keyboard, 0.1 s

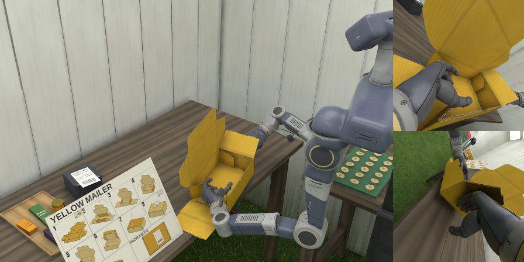R 214 1034 1569, -46 88 9, -55 -21 -81, 55, tips 15 12 124, 21 83 126, 3 80 125, -12 81 122, -27 84 109. L 94 1028 1379, 47 7 88, 89 -3 -46, 47, tips 24 -3 124, 17 -87 126, 6 -44 72, -10 -41 64, -21 -40 58. Base. Camera 1904, 0 50 87, 100 0 0

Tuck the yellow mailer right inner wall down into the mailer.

R> a3 f5 w1 i3 e2 l2 z7 index -1 -1 0 middle 0 1 0 L> a1 f1 x4
